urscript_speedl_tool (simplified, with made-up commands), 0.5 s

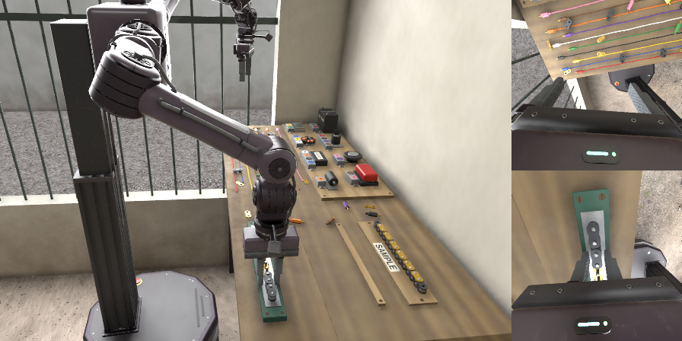R 41 566 634, 0 100 0, -99 0 -12, 25. L -34 307 1482, 0 100 0, -17 0 -99, 110. Base. Camera 596, 1 44 90, 100 -2 0

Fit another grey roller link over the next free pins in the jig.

right: speedl(in_tool([-0.112, -0.029, -0.081, 0.00, -0.01, -0.19]), a=5)
right: rq_move(198)
left: speedl(in_tool([-0.001, 0.000, 0.000, 0.00, 0.00, 0.00]), a=5)
left: rq_move(0)
set_base([0.000, 0.000, 0.000])
